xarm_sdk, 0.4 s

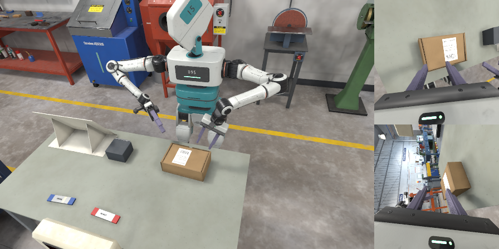R 399 -128 972, 69 70 -18, -26 1 -97, 60. L 480 146 983, 8 -35 -93, -10 -93 34, 60. Base. Camera 1287 347 1869, -70 -25 -67, -28 96 -7
right.set_servo_cartesian([399.0, -128.1, 972.1, -100.5, 11.0, -46.6])
right.set_gripper_position(400)
left.set_servo_cartesian([479.5, 145.7, 982.5, 159.8, -6.4, -3.7])
left.set_gripper_position(397)
base.move(0.0, 0.0, 0.0)

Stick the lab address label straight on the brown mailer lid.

right.set_servo_cartesian([399.0, -128.0, 972.1, -100.4, 11.0, -46.6])
left.set_servo_cartesian([482.9, 198.2, 1013.2, 160.0, -6.2, -3.7])
